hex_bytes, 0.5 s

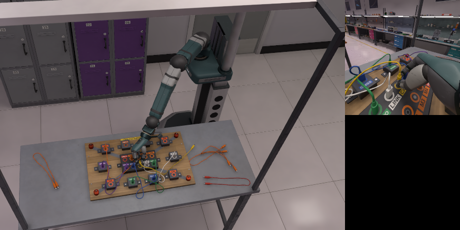R -6 1776 1107, 16 79 -59, -86 -18 -48, 1, tips 13 35 124, 16 58 126, 7 45 63. Base. Camera 1846, 8 77 63, 100 -10 0

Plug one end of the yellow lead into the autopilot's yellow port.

7DC7FB817800800800FFF80382F7F28047C07E1800800800800800800
